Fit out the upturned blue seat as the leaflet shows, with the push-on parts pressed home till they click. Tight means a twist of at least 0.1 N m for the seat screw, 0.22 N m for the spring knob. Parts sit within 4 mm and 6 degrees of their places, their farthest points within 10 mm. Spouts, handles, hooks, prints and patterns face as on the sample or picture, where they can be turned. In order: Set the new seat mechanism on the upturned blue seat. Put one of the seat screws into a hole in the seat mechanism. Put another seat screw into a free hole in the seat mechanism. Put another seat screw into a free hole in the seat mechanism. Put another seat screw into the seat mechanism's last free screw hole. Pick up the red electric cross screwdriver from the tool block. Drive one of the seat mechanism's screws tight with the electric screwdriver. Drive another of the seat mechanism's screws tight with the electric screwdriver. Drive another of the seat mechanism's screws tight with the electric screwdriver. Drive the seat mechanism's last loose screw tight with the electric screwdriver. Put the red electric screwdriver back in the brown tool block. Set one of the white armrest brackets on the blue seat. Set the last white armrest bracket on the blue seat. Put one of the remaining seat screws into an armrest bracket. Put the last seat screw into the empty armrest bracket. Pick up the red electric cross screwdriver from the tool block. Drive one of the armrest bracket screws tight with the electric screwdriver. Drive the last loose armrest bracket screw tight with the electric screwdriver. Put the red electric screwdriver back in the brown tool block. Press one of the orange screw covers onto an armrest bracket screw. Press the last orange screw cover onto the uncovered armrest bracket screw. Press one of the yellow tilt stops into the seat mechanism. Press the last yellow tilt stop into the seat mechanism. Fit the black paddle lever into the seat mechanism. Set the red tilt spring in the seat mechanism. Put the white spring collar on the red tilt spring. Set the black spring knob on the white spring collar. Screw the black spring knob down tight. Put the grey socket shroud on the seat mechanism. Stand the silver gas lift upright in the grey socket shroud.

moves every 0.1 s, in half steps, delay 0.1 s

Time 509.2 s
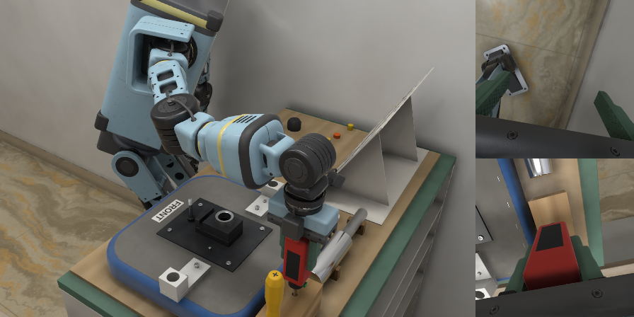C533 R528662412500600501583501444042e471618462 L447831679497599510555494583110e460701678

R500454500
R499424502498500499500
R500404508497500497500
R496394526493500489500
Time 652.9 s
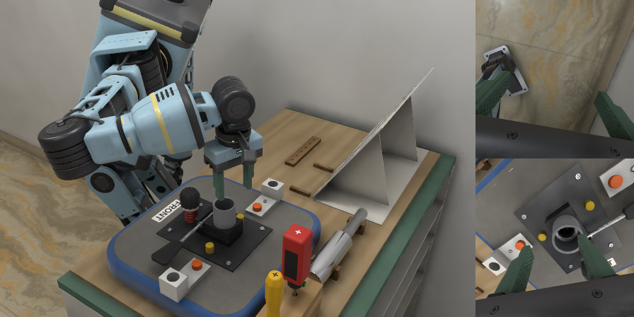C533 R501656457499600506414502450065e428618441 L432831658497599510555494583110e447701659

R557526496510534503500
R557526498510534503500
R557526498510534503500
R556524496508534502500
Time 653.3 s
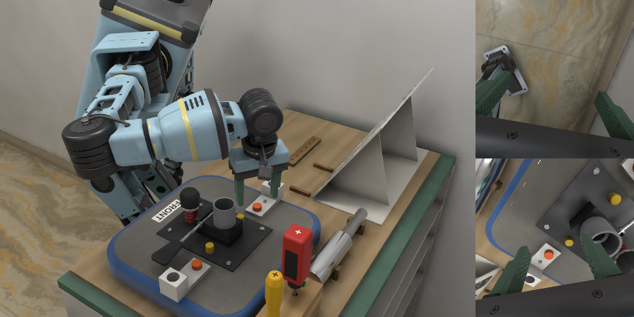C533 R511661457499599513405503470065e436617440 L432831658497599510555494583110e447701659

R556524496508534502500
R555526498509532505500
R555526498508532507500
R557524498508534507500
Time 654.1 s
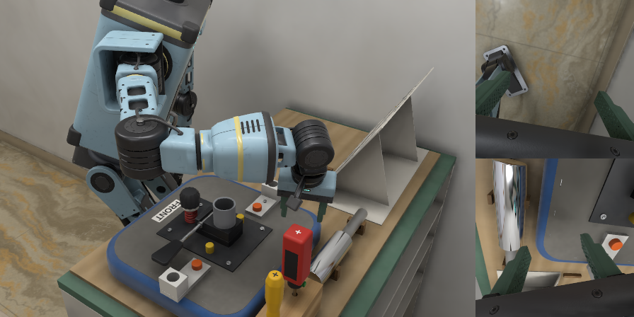C533 R537672455500596527403493523065e462618442 L432831658497599510555494583110e447701659

R557524496510534509500
R555526498508532509500
R553526497508532509500
R551526496508530509500
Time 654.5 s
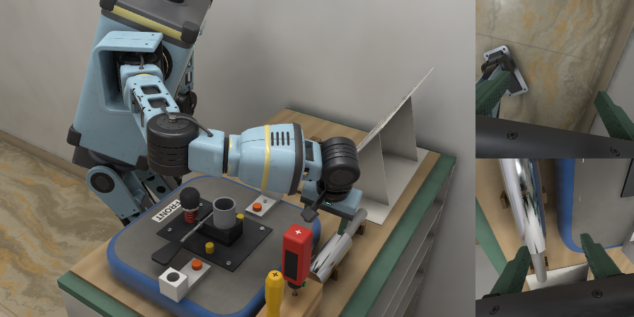C533 R549678455500594533412484546065e474620446 L432831658497599510555494583110e447701659

R536530498507520506500
R521532500503510503500
R507522498
R502506501500502500500
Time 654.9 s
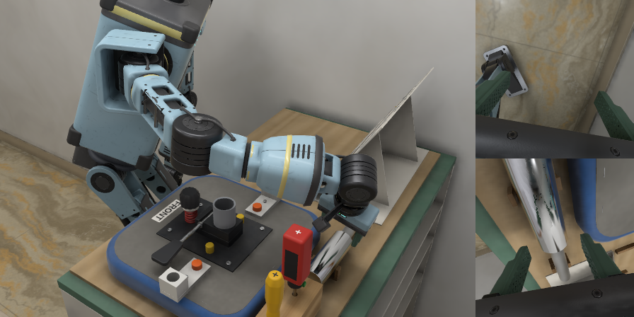C533 R556684454501593537420478556065e480622449 L432831658497599510555494583110e447701659

hold
hold
hold
hold
R500512500
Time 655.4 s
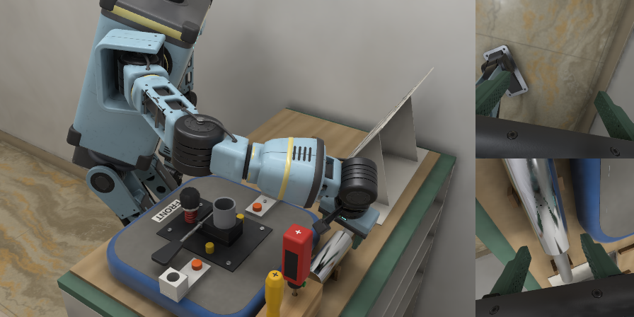C533 R556684455501593537420478556065e481623450 L432831658497599510555494583110e447701659

R499526502500498500500
R498538506
R496542507500498500500
R494538505
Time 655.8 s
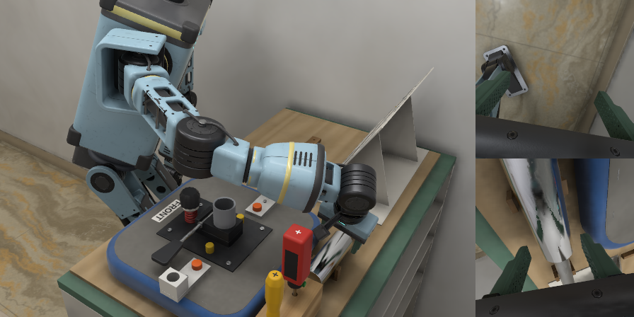C533 R556690455501593537420478556065e481625450 L432831658497599510555494583110e447701659

R497528503
R498516501
R499508502
hold
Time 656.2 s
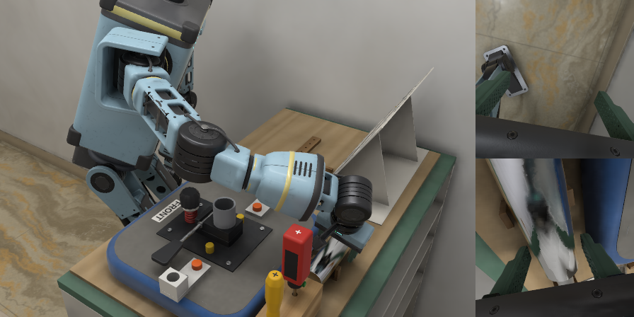C533 R555696456500593537420478555065e481627450 L432831658497599510555494583110e447701659

hold
R500500500500500500460
R498500499500500500460
R498500499500500500460
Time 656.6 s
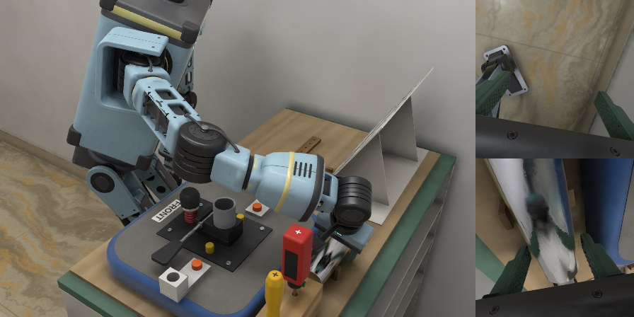C533 R555696456500593537420478555060e481627450 L432831658497599510555494583110e447701659

R501500498500500500460
R501500498500500500490
R500500500500500500490
R500500500500500500490
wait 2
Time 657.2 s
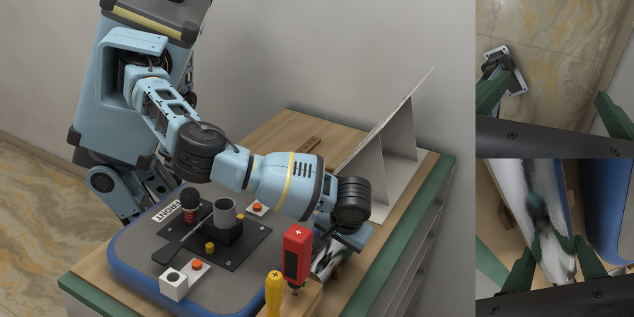C533 R555696456500593537419478555049e481627450 L432831658497599510555494583110e447701659

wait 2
R501480498
R499458498499500498500
R497426497495494494500
R492408493492486491500
R487418488487480488500
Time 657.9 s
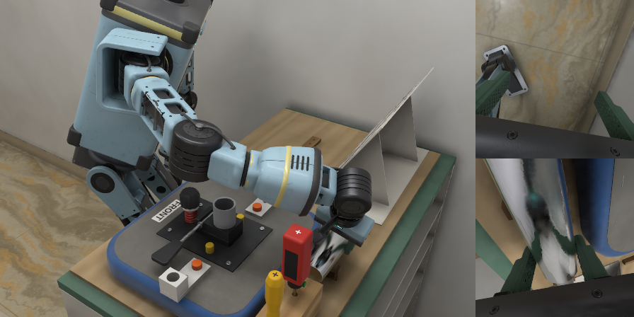C533 R555689455501593536418480554049e479624449 L433831658497599510555494583110e447701659

R482440484486476485500
R480454484484474483500
R480456484482474482500
R482458484482474482500
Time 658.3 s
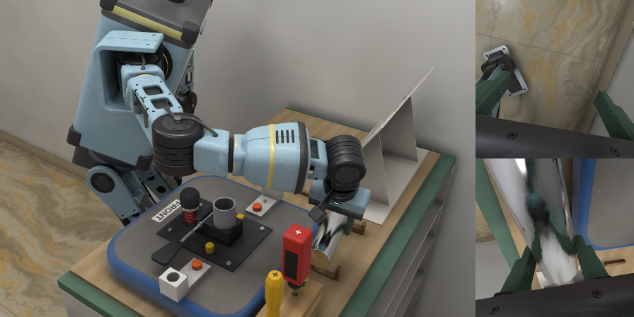C533 R551675452506596527409495540049e471619445 L432831658497599510555494583110e447701659

R482458484482474482500
R482458482482472482500
R482458484482472482500
R482458484482474482500
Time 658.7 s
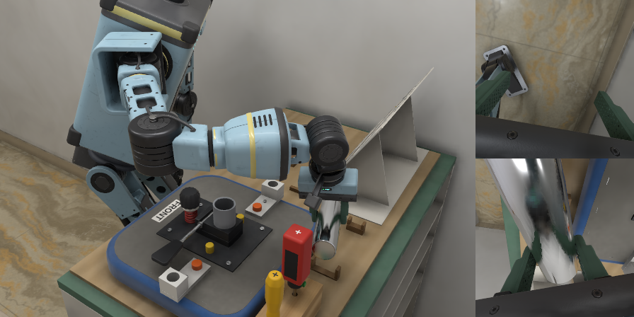C533 R547666448517597515403514517049e459617442 L432831658497599510555494583110e447701659

R480458484482476482500
R480458484482476484500
R478458483480476484500
R478458483478476483500
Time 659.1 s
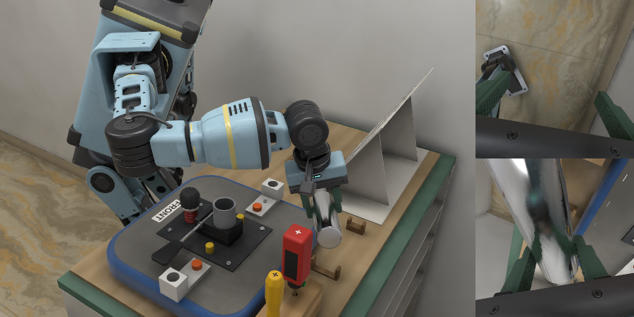C533 R543659445526596507403526499049e452616440 L432831658497599510555494583110e447701659

R479460481477476485500
R479460481475478484500
R479460481474478484500
R476460482474480484500
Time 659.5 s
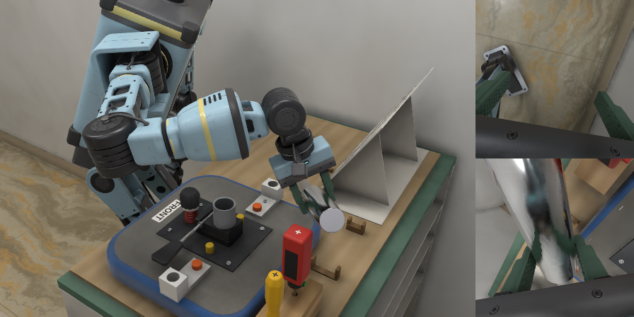C533 R539652441537593497409535476049e443616440 L432831658497599510555494583110e447701659

R475460480473480486500
R475460480473482486500
R475462480473482486500e455510503
R475462480471482485500e455514505
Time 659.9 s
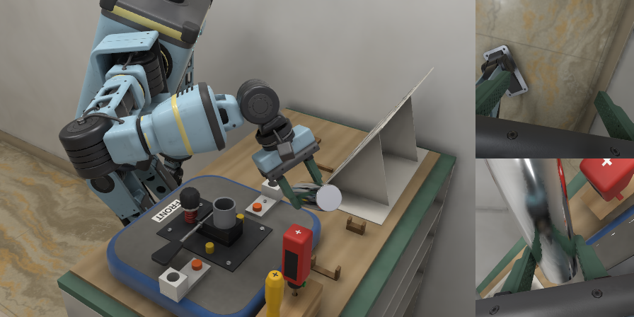C533 R534643436550585484420538453049e430618440 L432831658497599510555494583110e447701659

R475464480469484485500e452514509
R473464479469486485500e451512510
R471466479470486487500
R471466479469486486500
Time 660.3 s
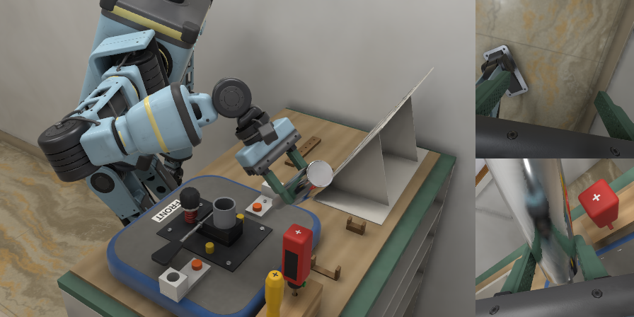C533 R528636431561574473431534436049e420621442 L432831658497599510555494583110e447701659

R471466479469488486500
R468468480469488486500
R469468478467490486500
R469470478467490486500e447520524
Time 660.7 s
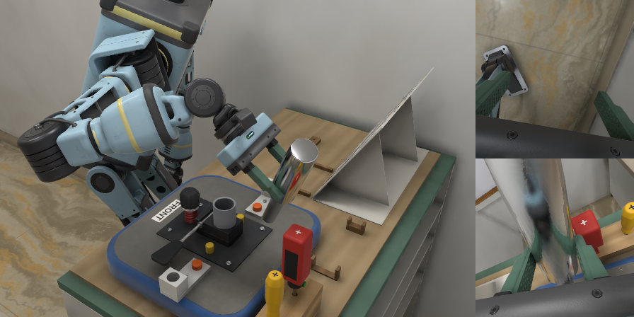C533 R523631427570562464439525424049e411622445 L432831658497599510555494583110e447701659

R469470478467490486500e448524526
R467472478467492486500e450522529
R466474480469494486500e454520530
R470476483472494488500
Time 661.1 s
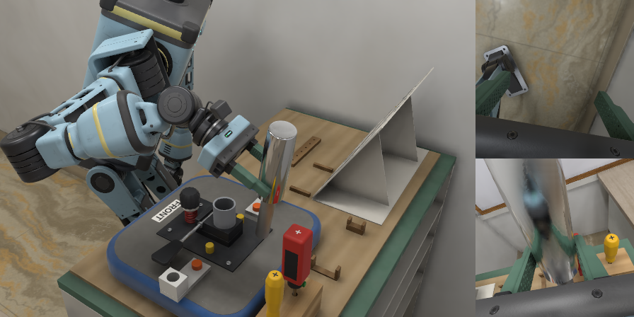C533 R516626421578544456447511416049e400627451 L432831658497599510555494583110e447701659

R477480487478494489500
R488486492487498494500
R496492499
R499496502498500499500
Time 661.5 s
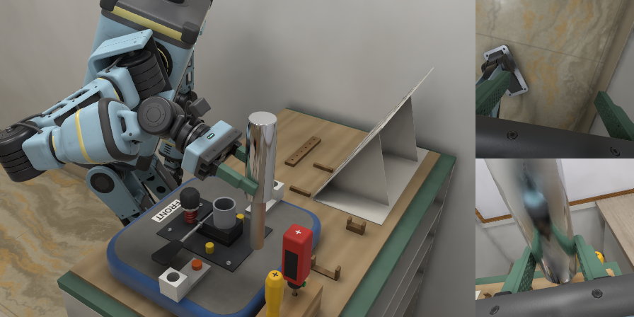C533 R512622418583531453450500413049e394629455 L432831658497599510555494583110e447701659

hold
hold
hold
hold
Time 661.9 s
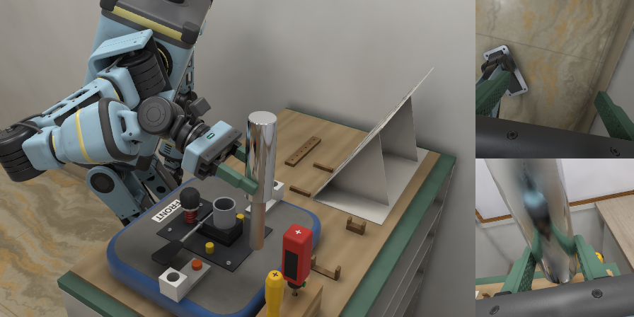C533 R512622418583531453450500413049e394629455 L432831658497599510555494583110e447701659

R498494501
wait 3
B499501500
B496505500
B493511500
